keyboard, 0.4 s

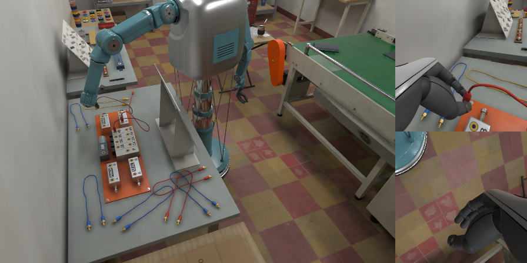R 389 1191 1691, 60 70 -39, -37 67 64, 25, tips 15 27 124, 21 67 125, 4 67 126. L -552 874 1184, 21 83 51, 92 1 -39, 3, tips 12 -33 124, 16 -56 125, 7 -45 64. Base. Camera 1795, 1 67 75, 100 -2 0

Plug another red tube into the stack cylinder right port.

L> d6 f5 s7 i8 q14 l2 x2
